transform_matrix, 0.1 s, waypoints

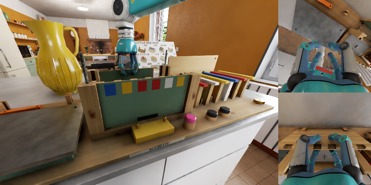R 591 -108 114, 1 0 -100, -68 -73 0, 30, tips 0 -21 123, 22 0 123, 0 22 123, -22 0 123. L 409 168 259, 1 0 -100, 97 -22 1, 30, tips 0 22 123, 22 0 123, 0 -22 123, -22 0 123. Base. Head -17 24. Camera 165 -27 209, 87 -27 -41, -30 -96 0
right matrix: 0.734 -0.679 0.006 0.591 -0.679 -0.734 0.001 -0.108 0.004 -0.005 -1.000 0.114; gripper: 0.030; thumb: 0.000 -0.021 0.123; index: 0.022 0.000 0.123; middle: 0.000 0.022 0.123; ring: -0.022 0.000 0.123
left matrix: 0.223 0.975 0.009 0.409 0.975 -0.223 0.004 0.168 0.006 0.008 -1.000 0.259; gripper: 0.030; thumb: 0.000 0.022 0.123; index: 0.022 0.000 0.123; middle: 0.000 -0.022 0.123; ring: -0.022 0.000 0.123
base: 0.000 0.000 0.000
head: -0.300 0.419

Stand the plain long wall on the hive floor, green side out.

right matrix: 0.734 -0.679 0.007 0.591 -0.679 -0.734 0.001 -0.108 0.005 -0.005 -1.000 0.113; gripper: 0.025; thumb: 0.000 -0.017 0.123; index: 0.017 0.000 0.123; middle: 0.000 0.018 0.123; ring: -0.019 0.000 0.123
left matrix: 0.223 0.975 0.009 0.409 0.975 -0.223 0.004 0.167 0.006 0.008 -1.000 0.260; index: 0.023 0.000 0.123; middle: 0.000 -0.023 0.123
base: 0.000 0.000 0.001
head: -0.298 0.419
